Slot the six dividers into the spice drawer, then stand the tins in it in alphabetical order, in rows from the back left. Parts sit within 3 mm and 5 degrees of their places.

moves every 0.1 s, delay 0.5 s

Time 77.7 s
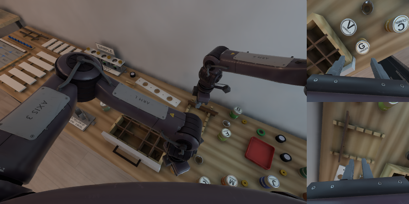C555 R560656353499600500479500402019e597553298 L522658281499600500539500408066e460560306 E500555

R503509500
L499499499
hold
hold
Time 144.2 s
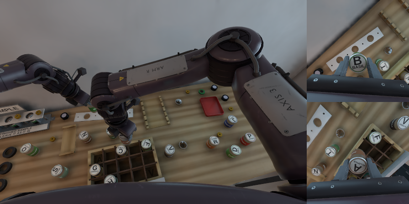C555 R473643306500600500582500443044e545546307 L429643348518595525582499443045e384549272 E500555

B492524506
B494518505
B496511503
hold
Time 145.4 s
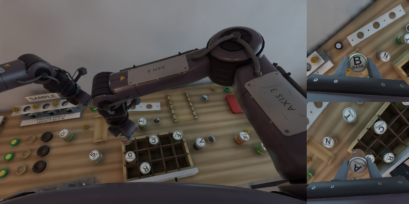C555 R473643306500600499582500443044e541546307 L429643348518595525582500443045e380549270 E500555

R505512498
R502519498
R500524498
R500522499
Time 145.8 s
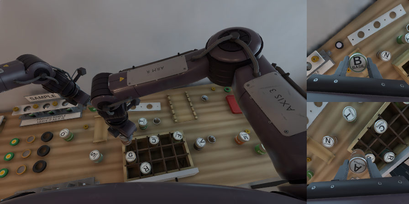C555 R474644305500600500582500443044e542546307 L429643348518595525583499444045e381549270 E500555

R500516499
R501509499
R502504499
R502501499
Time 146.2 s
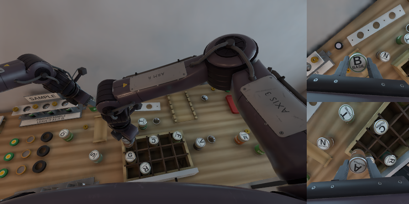C555 R474651305500600499582499443044e542550307 L429643348518595525582500443045e381549270 E500555

hold
hold
R501507498
R501515498
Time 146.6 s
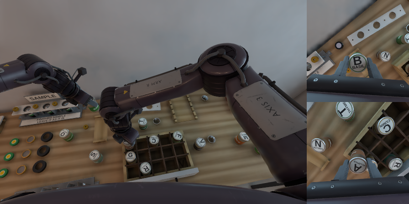C555 R474657305500600499582500443044e540554306 L429643348518595525583499444045e381549270 E500555

R501520499
R502521500
R501518499
R501513499
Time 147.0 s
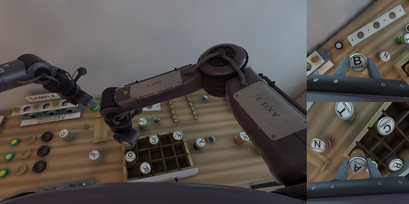C555 R474658305500600500582500443044e540555306 L429643348518595525582500443045e381549270 E500555

R501508499e501511498
R501504499500500500511e502511498
hold
hold
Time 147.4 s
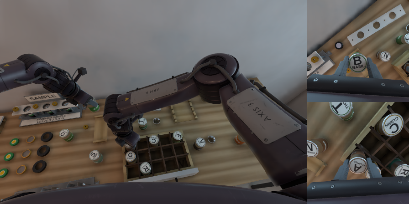C555 R475667305500600499582499443044e539560305 L429643348518595525583500444045e381549270 E500555

hold
hold
hold
R501488498 L507499494
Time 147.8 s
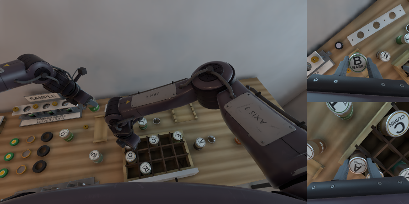C555 R474671305500600499582499443045e539565305 L429643348518595525583500443045e381549270 E500555

R504476499 L515499489
R514470500 L523498484
R527470500500500500511 L530498480
R539478500 L533499478
R548489501 L535499478
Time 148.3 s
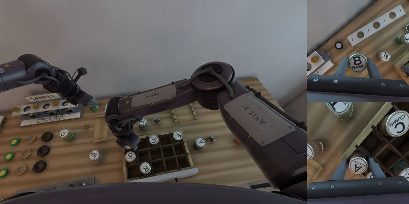C555 R475670305500600499582499443055e539565304 L429643347518595525583500444045e381549270 E500555

R551496501 L535499478
R551498501500500500500e545491498 L534499477e508499514
R551499501e543491495 L533499476
R551500501e546491492 L533498477
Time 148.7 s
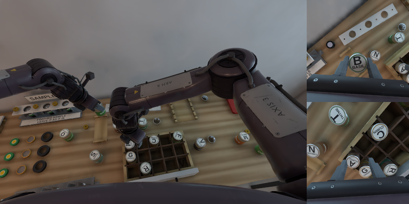C555 R483658305500600500582500443055e547558307 L440643340518595526583500444045e381550271 E500555

R551500501 L534499476
R551499501 L535499477
R552499501 L535499477e520500524
R551500501 L534501477
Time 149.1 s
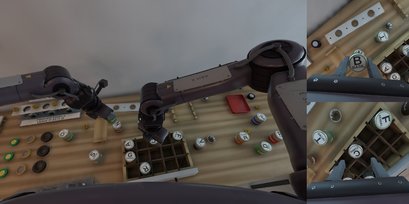C555 R504656306500600500582500443066e567553308 L455643330518595526583500444045e383550274 E500555

R550502501 L532503478
R549504500 L530505479
R543506500e533505473 L525507482
R537509501e527509476 L519509486
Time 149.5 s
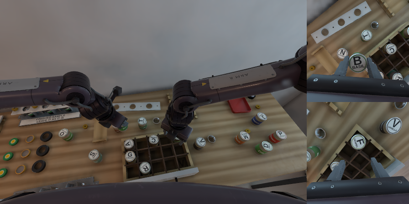C555 R527655307500600500582500443066e588549303 L470642321518595526583500444045e389551282 E500555

R525513500 L512511491
R513514500 L506511494
R504508500 L501507497
R499502499
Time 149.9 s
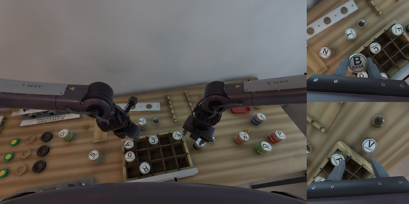C555 R548657308500600500582500443066e606548291 L483645311518595525583500443045e399554292 E500555

hold
hold
R500499499
hold
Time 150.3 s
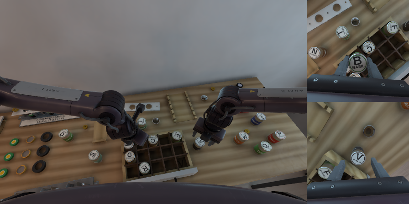C555 R558663308500600499582500443066e614551284 L488650308518595525583500444045e405558297 E500555

L499499500
hold
hold
hold
